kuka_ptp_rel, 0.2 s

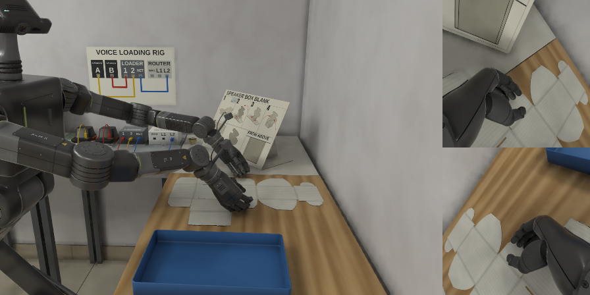R joints 77 0 -86 49 44 -47 146, 700 95 45, 42 76 -50, 54 -65 -53, 22, tips 15 28 124, 21 66 126, 4 65 125, -12 66 122, -28 68 109. L joints 59 49 -59 74 54 -46 120, 677 325 46, 56 -65 -51, -40 -75 53, 22, tips 15 -28 124, 21 -66 126, 4 -65 125, -12 -66 122, -28 -68 109. Torso joints 271. Base. Camera 769 -998 555, -13 94 -31, 99 14 0

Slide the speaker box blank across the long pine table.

R: PTP_REL {A1 -0.47, A2 -0.39, A3 -0.01, A4 -0.87, A5 -0.25, A6 0.60, A7 -0.16}
R: GRIP(22.3)
L: PTP_REL {A1 -0.46, A2 -0.33, A3 0.00, A4 -0.60, A5 -0.19, A6 0.64, A7 -0.18}
L: GRIP(22.0)
